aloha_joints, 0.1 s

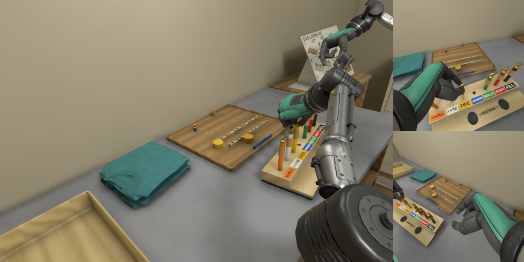R joints 142 60 -90 68 129 -82 9, 613 -285 233, -20 54 -82, 94 34 0, 11, tips 15 29 125, 15 65 126, 6 43 74, -10 41 66, -21 39 59. L joints 143 54 -92 121 83 -66 91, 549 53 146, 9 -49 -87, -99 -13 -3, 0, tips 16 -37 124, 16 -54 126, 7 -44 66, -10 -42 59, -21 -41 53. Torso joints 71. Base. Camera 257 687 489, 66 -57 -48, -68 -73 -7
[2.489, 0.937, -1.597, 2.115, 1.441, -1.160, 1.597, 0.00, 0.016, -0.037, 0.124, 0.016, -0.054, 0.126, 0.007, -0.044, 0.066, -0.010, -0.042, 0.059, -0.021, -0.041, 0.053, 2.482, 1.040, -1.579, 1.191, 2.260, -1.434, 0.152, 0.11, 0.015, 0.029, 0.125, 0.015, 0.065, 0.126, 0.006, 0.043, 0.074, -0.010, 0.041, 0.066, -0.021, 0.039, 0.059, 0.071, 0.000, 0.000, 0.000]

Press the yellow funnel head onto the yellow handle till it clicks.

[2.486, 0.937, -1.599, 2.117, 1.436, -1.157, 1.599, 0.00, 0.017, -0.041, 0.123, 0.016, -0.050, 0.124, 0.007, -0.044, 0.067, -0.010, -0.042, 0.059, -0.021, -0.040, 0.054, 2.481, 1.040, -1.579, 1.191, 2.260, -1.434, 0.151, 0.11, 0.015, 0.029, 0.125, 0.014, 0.066, 0.125, 0.006, 0.043, 0.074, -0.010, 0.041, 0.065, -0.021, 0.039, 0.059, 0.071, 0.000, 0.000, 0.000]
